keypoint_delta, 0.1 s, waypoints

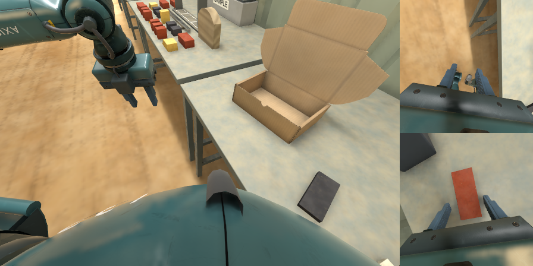R 819 377 -24, 8 89 -45, -99 0 -17, 76. L -147 274 328, 7 98 19, 100 -7 2, 44. Base. Head 6 51. Camera 1256, 0 78 63, 100 0 0

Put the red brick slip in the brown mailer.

R502511497486503501509502505 L500500499500500502500500502 B500500500 E502496
